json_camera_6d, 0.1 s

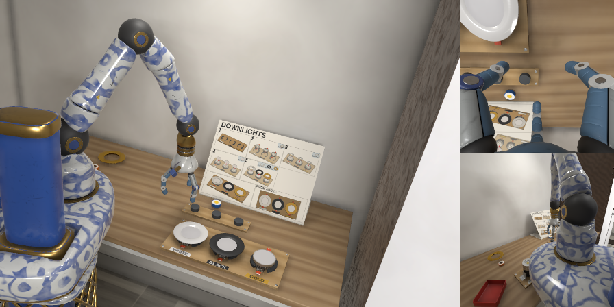R -167 129 1464, -12 88 45, -65 -41 63, 101, tips 0 -59 147, 51 29 147, -51 29 147. Base. Camera 899, 13 -88 -45
{"arm": {"position": [-0.167, 0.129, 1.464], "rotation": [-0.747, 0.217, -0.628, -0.653, -0.414, 0.634], "gripper": 0.101, "thumb": [0.000, -0.059, 0.147], "index": [0.051, 0.029, 0.147], "middle": [-0.051, 0.029, 0.147]}, "base": [0.000, 0.000, 0.000]}

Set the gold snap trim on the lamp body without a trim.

{"arm": {"position": [-0.205, 0.106, 1.498], "rotation": [-0.747, 0.216, -0.629, -0.653, -0.419, 0.631], "gripper": 0.104, "thumb": [0.000, -0.059, 0.147], "index": [0.052, 0.030, 0.147], "middle": [-0.052, 0.030, 0.147]}, "base": [0.000, 0.000, 0.000]}
